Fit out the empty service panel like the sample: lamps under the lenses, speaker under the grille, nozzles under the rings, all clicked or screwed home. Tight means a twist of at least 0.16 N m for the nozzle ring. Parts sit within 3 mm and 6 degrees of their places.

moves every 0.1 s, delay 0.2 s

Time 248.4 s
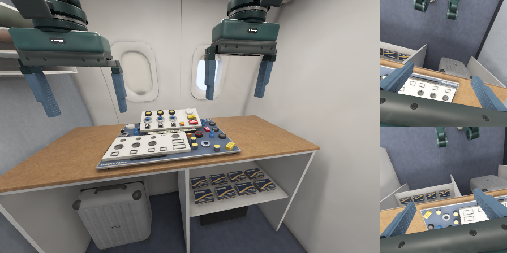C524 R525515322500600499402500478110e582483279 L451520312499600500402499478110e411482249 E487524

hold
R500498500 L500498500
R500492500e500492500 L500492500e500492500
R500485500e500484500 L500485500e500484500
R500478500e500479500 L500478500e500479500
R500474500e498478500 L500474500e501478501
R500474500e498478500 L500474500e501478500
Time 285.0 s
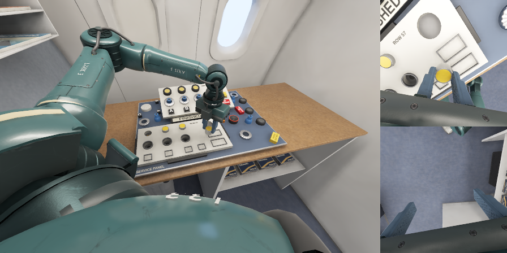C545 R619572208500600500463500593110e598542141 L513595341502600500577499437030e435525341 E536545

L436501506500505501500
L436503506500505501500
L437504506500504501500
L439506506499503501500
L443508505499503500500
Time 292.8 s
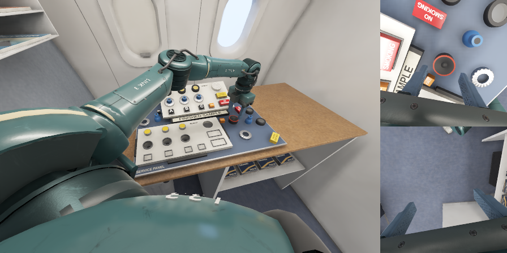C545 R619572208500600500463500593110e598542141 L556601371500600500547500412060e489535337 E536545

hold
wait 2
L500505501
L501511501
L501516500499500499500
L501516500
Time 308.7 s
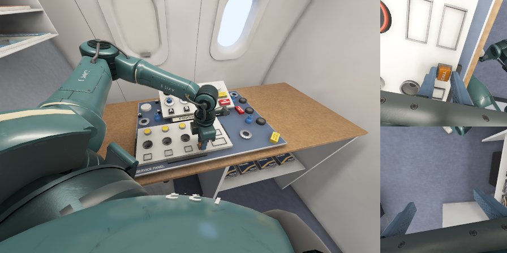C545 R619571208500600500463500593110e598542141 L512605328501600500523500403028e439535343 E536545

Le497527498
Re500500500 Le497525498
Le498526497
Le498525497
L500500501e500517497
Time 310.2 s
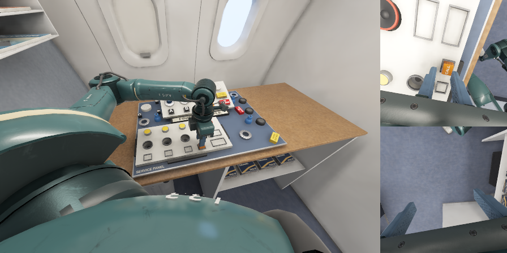C545 R619572208500600500463500593110e598542141 L508600331501600500525499403028e432551341 E536545

L459490535500483501500
L460492534500481500500
L462494533500481500500
L462495532500481500500
L463497532500480500500
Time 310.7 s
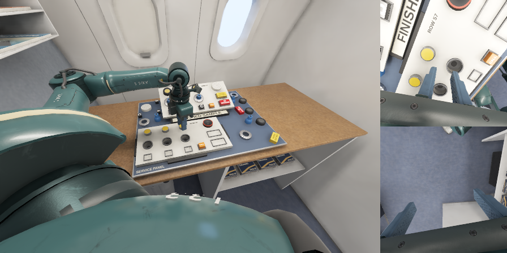C545 R619572208500600500463500593110e598542141 L488595349501600500553499415028e414546333 E536545

L463498532500480500500
L461501534500481501500
L460504534501483501500
L464508531501486500500
L470510525500489500500
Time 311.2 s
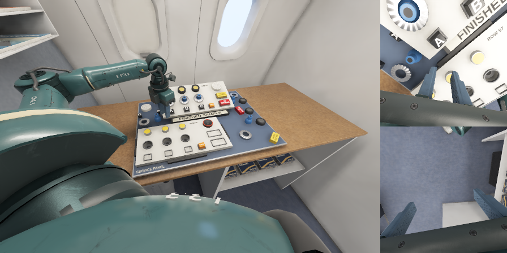C545 R619572208500600500463500593110e598542141 L468595367501600500579499438028e404543325 E536545

L479510517500493500500
L488509510
L495506505501499501500
hold
L500500501500500500500
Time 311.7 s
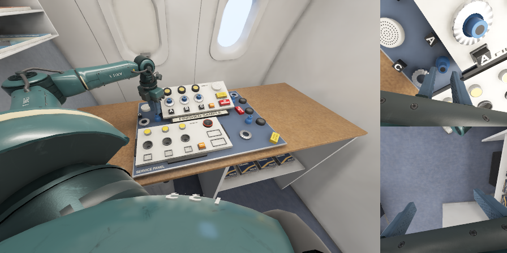C545 R619572208500600500463500593110e598542141 L458600375501600500585499448028e402543324 E536545

L500500500
hold
hold
L501504499
L501509499
L501512499
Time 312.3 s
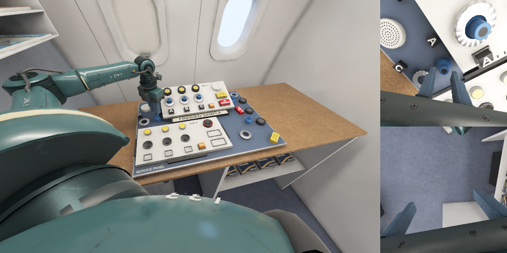C545 R619572208500600500463500593110e598542141 L458600376501600500585499448028e402543324 E536545

L500513500
L500511500
L500507500
hold
hold
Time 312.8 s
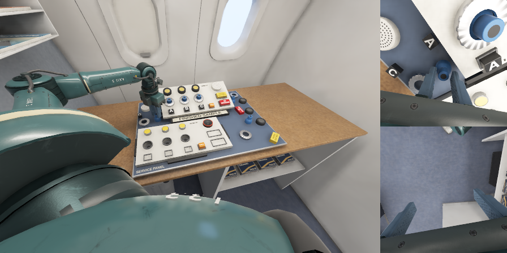C545 R619572208500600500463500593110e598542141 L458606375501600500585499448028e402544324 E536545

L500500500
hold
L500500500500500501472
hold
hold
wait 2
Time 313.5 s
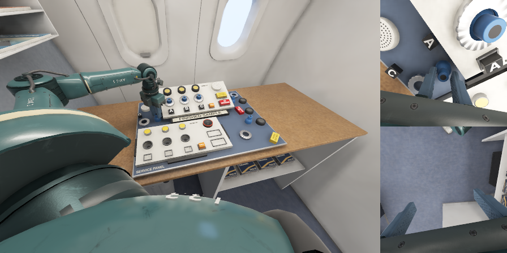C545 R619572208500600500463500593110e598542141 L458606375500600500585500448028e402544324 E536545

hold
hold
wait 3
L500493500
L500485500
L501475499
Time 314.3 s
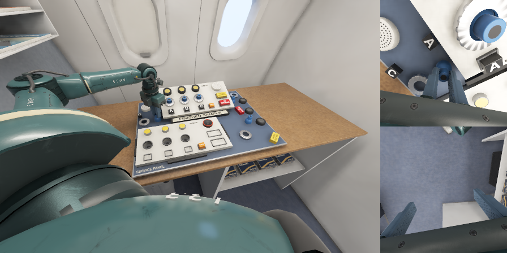C545 R619572208500600500463500593110e598542141 L458606375500600500585500448019e402544324 E536545

L503469497
L510471491
L519477482
L531486471
L539493463e509500509
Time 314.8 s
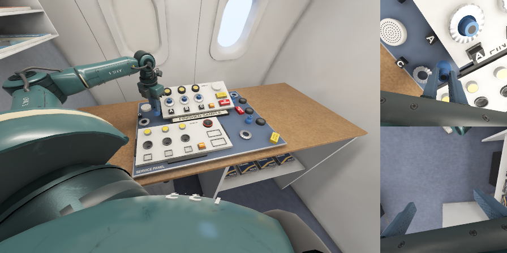C545 R619572208500600500463500593110e598542141 L461593373500600500585500448019e403542324 E536545

L543501460e513500512
L543505459
L542509460
L539512463
L533513469
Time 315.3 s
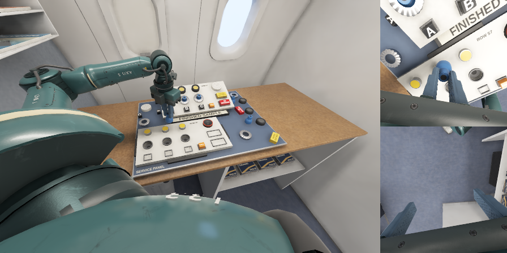C545 R619572208500600500463500593110e598542141 L482591353500600500585500448019e411544331 E536545

L525512476
L515510485
L508508492
L503505497
L501503499
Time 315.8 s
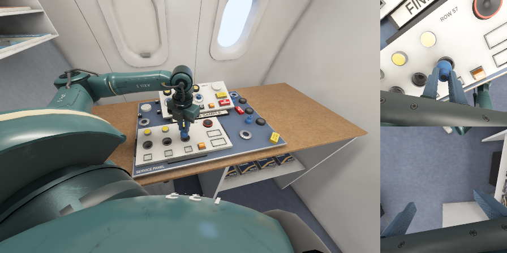C545 R619572208500600500463500593110e598542141 L495597340500600500585500448019e419548336 E536545

hold
L500500500
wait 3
L500501501
L500503501
L500504501
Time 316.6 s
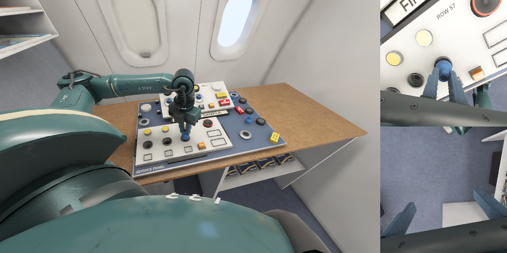C545 R619572208500600500463500593110e598542141 L496598339500600500585500448019e420548336 E536545

L500504500
L500505500
L499505500
L500506500
L500506500
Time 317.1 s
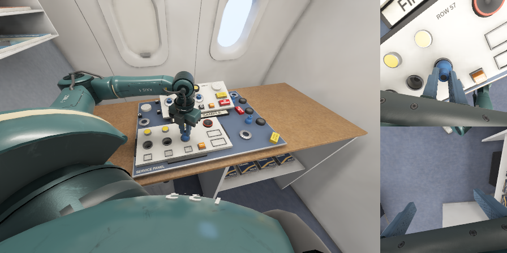C545 R619572208500600500463500593110e598542141 L495601339500600500585500448019e419549336 E536545

L500506500
L500505500
L500505500
L500504500
hold
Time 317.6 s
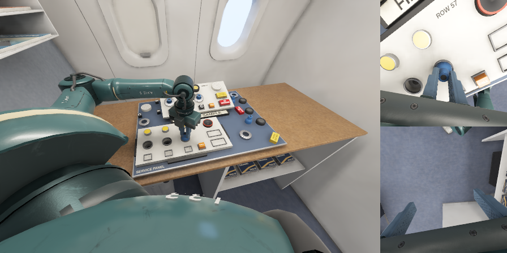C545 R619572208500600500463500593110e598542141 L495604339500600500585500448019e419550336 E536545

hold
hold
L500500500500500500510
hold
hold
hold
